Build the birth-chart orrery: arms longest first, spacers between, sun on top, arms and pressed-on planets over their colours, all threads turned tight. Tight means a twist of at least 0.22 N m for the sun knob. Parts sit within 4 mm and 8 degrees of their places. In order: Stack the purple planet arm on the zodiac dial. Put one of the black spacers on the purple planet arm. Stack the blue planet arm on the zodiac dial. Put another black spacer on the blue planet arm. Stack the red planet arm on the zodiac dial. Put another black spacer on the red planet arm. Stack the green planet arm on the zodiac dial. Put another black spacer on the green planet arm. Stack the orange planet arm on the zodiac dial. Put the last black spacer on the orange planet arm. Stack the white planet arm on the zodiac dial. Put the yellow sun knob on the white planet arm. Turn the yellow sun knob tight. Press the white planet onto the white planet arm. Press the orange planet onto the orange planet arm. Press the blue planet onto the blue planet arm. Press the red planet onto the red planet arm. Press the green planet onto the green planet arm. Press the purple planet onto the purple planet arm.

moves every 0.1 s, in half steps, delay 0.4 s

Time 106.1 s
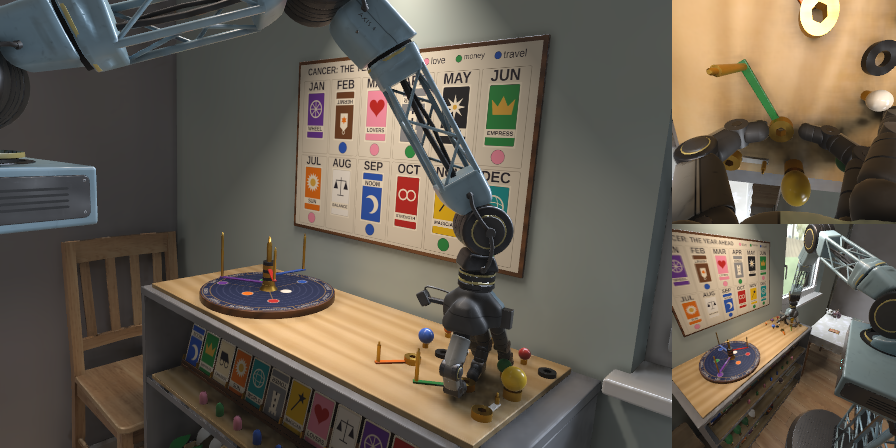C510 R563602454500600501560499580036t500469658i530625657m500528660r470623658e492441449

hold
hold
R497504495t500503500m500497500
R498502493t500505500m500495500
hold
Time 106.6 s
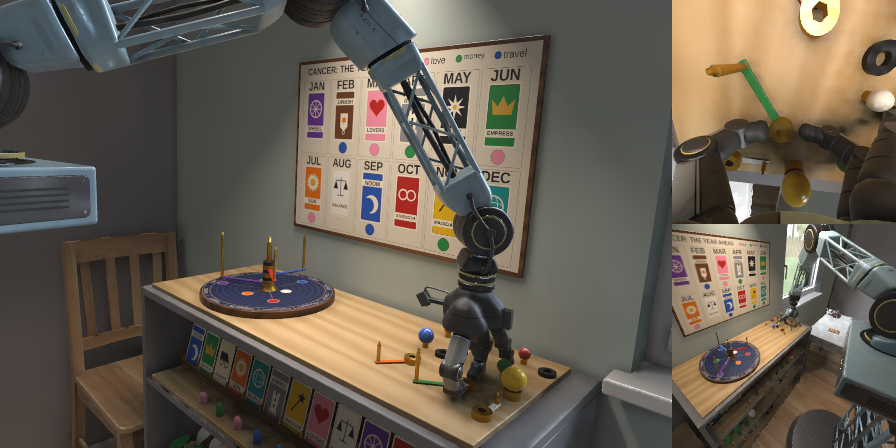C510 R563602454500600501560499580036t500469658i530625657m500528660r470626656e492441449

Rm500496501
R498500499t500503500m500496500
Rt500501499i500499501m500496498r500499501
Rt500508496i500496504m500485492r500495504
Rt500514492i500493506m500475485r500493506
Rt500516491i500492507m500473484r500493506
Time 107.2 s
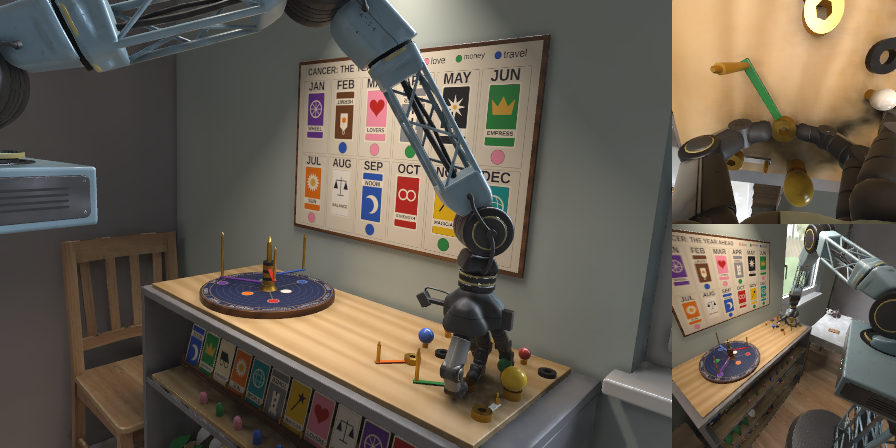C510 R563602453500600501560500580027t500473658i530625657m500524660r470625657e493441449

Rt500518491i500490507m500472485r500492506
Ri500491507r500492506
R497500497m500472484r500492506
R497482497i500492506r500492506
R497462497
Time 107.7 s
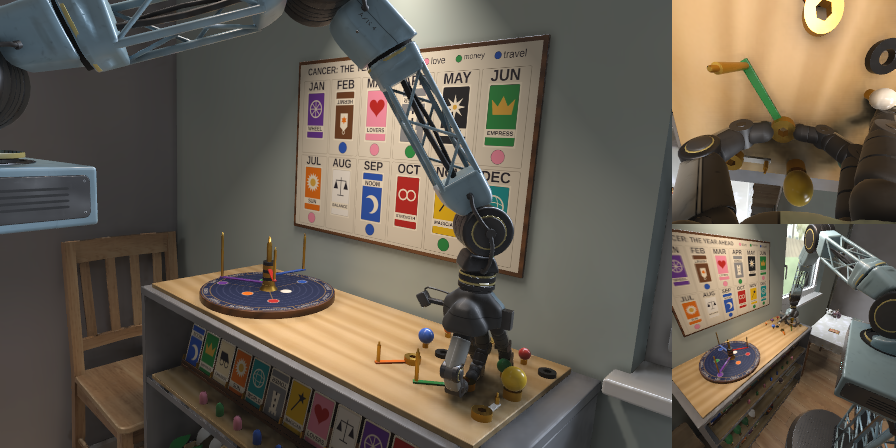C510 R563602453500600501560499580022t500475656i530618663m500521658r470621660e492441448

R498440499r500492505
R500430500r500492505
R500442500i500499501r500492505
R500462500r500492505
R502480501r500492505
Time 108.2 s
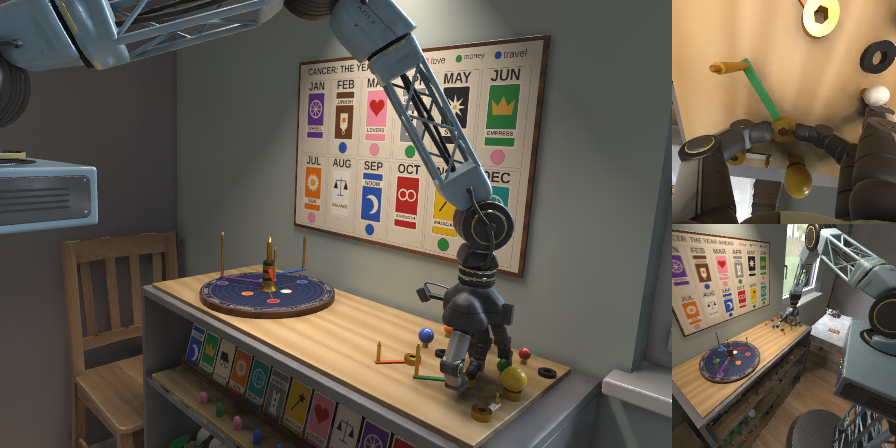C510 R563597453500600501560499580022t500475657i530610669m500521659r470612667e490435448

R502488501r500493504
hold
hold
hold
R479494524500508500500
